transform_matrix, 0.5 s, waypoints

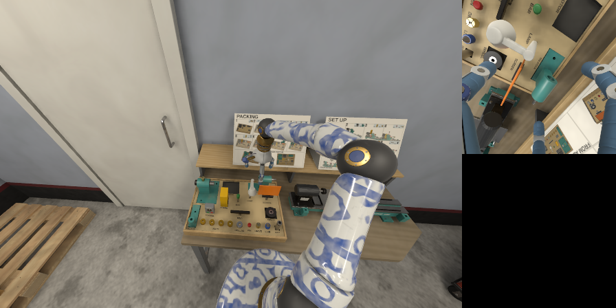R 544 52 238, 1 0 -100, 100 1 1, 122, tips 0 -69 147, 59 34 147, -59 34 147. Base. Head 4 42. Camera 23 157 812, 74 5 -67, 7 -100 0
matrix: -0.007 1.000 0.012 0.544 1.000 0.007 0.002 0.052 0.002 0.012 -1.000 0.238; gripper: 0.122; thumb: 0.000 -0.069 0.147; index: 0.059 0.034 0.147; middle: -0.059 0.034 0.147
base: 0.000 0.000 0.000
head: 0.068 0.733

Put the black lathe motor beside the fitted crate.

matrix: -0.006 1.000 0.008 0.538 1.000 0.006 -0.004 -0.143 -0.004 0.008 -1.000 0.236; index: 0.060 0.035 0.147; middle: -0.060 0.034 0.147
